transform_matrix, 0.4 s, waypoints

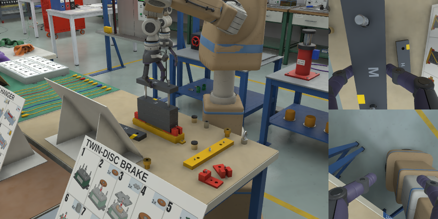R 303 -348 946, 0 0 -100, -100 0 0, 64, tips 0 -19 146, 0 62 147. L 316 220 1026, -1 0 -100, 65 76 0, 43, tips 0 10 145, 0 -50 147. Base. Camera 181 1571 1510, 6 -91 -40, -100 -6 -1
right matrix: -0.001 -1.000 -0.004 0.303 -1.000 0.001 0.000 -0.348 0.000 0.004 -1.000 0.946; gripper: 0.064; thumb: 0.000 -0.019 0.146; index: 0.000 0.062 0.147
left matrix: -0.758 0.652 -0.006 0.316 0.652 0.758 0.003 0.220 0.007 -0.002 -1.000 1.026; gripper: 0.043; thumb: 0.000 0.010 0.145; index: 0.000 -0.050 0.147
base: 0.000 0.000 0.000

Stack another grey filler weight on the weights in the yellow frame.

right matrix: -0.001 -1.000 -0.004 0.303 -1.000 0.001 -0.001 -0.348 0.001 0.004 -1.000 0.946
left matrix: -0.757 0.653 -0.011 0.316 0.653 0.757 -0.007 0.221 0.004 -0.012 -1.000 0.970; gripper: 0.028; thumb: 0.000 -0.018 0.128; index: 0.000 -0.002 0.135
